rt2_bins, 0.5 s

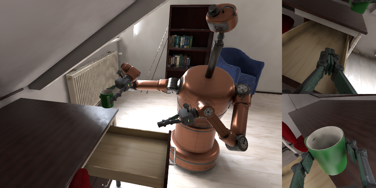R 588 -635 287, 83 -43 -35, -46 -89 0, 76. L 630 -297 175, 20 -91 -36, -98 -21 0, 0. Camera 1453 -246 742, -89 -18 -42, -20 98 1

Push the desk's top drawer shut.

0 196 75 98 128 127 110 130 92 196 71 128 128 128 255
